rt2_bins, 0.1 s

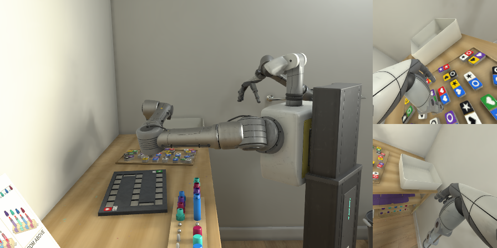R 547 -424 1061, 0 0 -100, 100 0 0, 104, tips 9 -10 133, 25 112 135, 7 113 135, -11 113 131. L 752 83 875, -1 1 -100, -65 76 1, 37, tips 13 -14 134, 17 -88 135, 7 -47 80, -11 -44 71. Base. Camera -593 1269 1349, 68 -70 -20, -72 -69 -2

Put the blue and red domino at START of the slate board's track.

0 128 128 128 128 128 128 0 128 128 128 128 128 128 128 128 128 128 128 128 129 128 125 128 128 128 163 128 128 128 128 128 128 128 128 128 128 128 128 128 128 128
